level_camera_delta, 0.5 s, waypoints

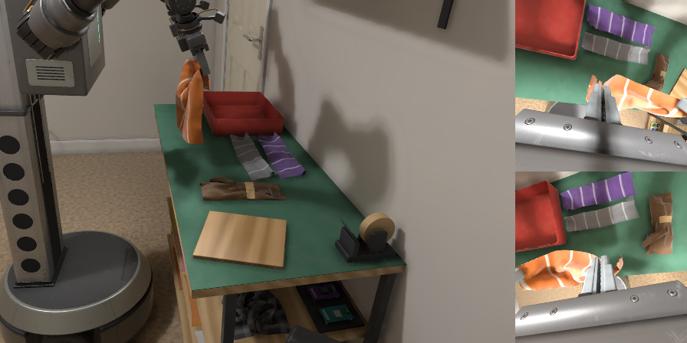R -123 303 1242, 32 92 24, 32 14 -94, 3. L -170 302 1406, 39 92 -3, 23 -13 -97, 3. Base. Camera 608, 4 44 90, 100 -8 0

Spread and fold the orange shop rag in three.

R500499502500500500497 L500500502500500500497 B500500483
